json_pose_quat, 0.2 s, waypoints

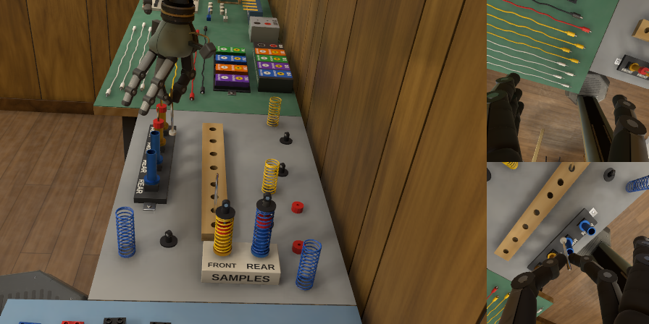R 449 -134 1013, -7 -5 -100, -81 -58 9, 1, tips 0 -11 145, 23 92 138, 0 8 147, -23 91 137. L 445 276 1079, 0 0 -100, 0 -100 0, 126, tips 0 76 145, 23 -74 147, 0 -74 147, -23 -74 147. Base. Camera 312 -1001 1451, 27 79 -55, 96 -27 8
{"right": {"position": [0.449, -0.134, 1.013], "rotation": [0.039, 0.890, -0.455, -0.021], "gripper": 0.001, "thumb": [0.000, -0.011, 0.145], "index": [0.023, 0.092, 0.138], "middle": [0.000, 0.008, 0.147], "ring": [-0.023, 0.091, 0.137]}, "left": {"position": [0.445, 0.276, 1.079], "rotation": [0.001, 1.000, 0.001, -0.002], "gripper": 0.126, "thumb": [0.000, 0.076, 0.145], "index": [0.023, -0.074, 0.147], "middle": [0.000, -0.074, 0.147], "ring": [-0.023, -0.074, 0.147]}, "base": [0.000, 0.000, 0.000]}

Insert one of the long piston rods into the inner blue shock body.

{"right": {"position": [0.428, -0.116, 1.017], "rotation": [0.039, 0.890, -0.455, -0.024], "gripper": 0.000, "thumb": [0.000, -0.007, 0.143], "index": [0.023, 0.093, 0.137], "middle": [0.000, 0.002, 0.144], "ring": [-0.023, 0.092, 0.137]}}
